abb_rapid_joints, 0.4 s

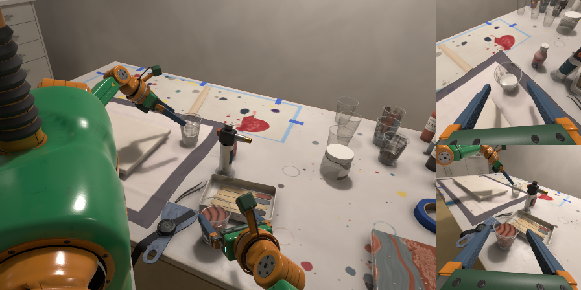R joints 58 34 -90 104 -79 22 -47, 320 105 884, 3 90 -43, 100 -2 1, 80. L joints -14 48 56 72 -110 70 -43, 330 548 875, 72 11 -69, 17 -99 2, 80. Torso joints 773. Camera 137 -286 1355, 31 76 -57, 94 -35 5
T_ROB_R: MoveAbsJ [58.4,33.7,-89.6,104.0,-78.8,21.5,-46.7], vmax, fine, tool0;
T_ROB_R: g_MoveTo 80.0;
T_ROB_L: MoveAbsJ [-13.8,48.2,56.4,72.2,-110.0,69.8,-42.8], vmax, fine, tool0;
T_ROB_L: g_MoveTo 80.0;
Set_torso [772.6];

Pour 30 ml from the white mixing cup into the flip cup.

T_ROB_R: MoveAbsJ [49.7,28.0,-87.1,93.9,-75.1,21.8,-59.0], vmax, fine, tool0;
T_ROB_L: MoveAbsJ [-6.5,47.3,47.3,62.4,-110.3,62.5,-48.5], vmax, fine, tool0;
